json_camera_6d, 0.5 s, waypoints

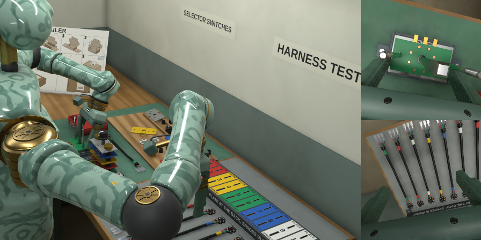R 9 172 1016, -6 91 42, -48 -39 78, 110. L -334 68 1553, -40 90 17, -53 -38 76, 93. Base. Camera 764, 6 -91 -41
{"right": {"position": [0.009, 0.172, 1.016], "rotation": [-0.873, 0.150, -0.464, -0.483, -0.393, 0.783], "gripper": 0.110}, "left": {"position": [-0.334, 0.068, 1.553], "rotation": [-0.748, -0.218, -0.627, -0.527, -0.379, 0.761], "gripper": 0.093}, "base": [0.000, 0.000, 0.000]}

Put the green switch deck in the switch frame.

{"right": {"position": [0.010, 0.172, 1.016], "rotation": [-0.871, 0.151, -0.468, -0.488, -0.390, 0.781], "gripper": 0.110}, "left": {"position": [-0.334, 0.069, 1.554], "rotation": [-0.749, -0.216, -0.626, -0.526, -0.379, 0.761], "gripper": 0.082}, "base": [0.000, 0.000, 0.000]}
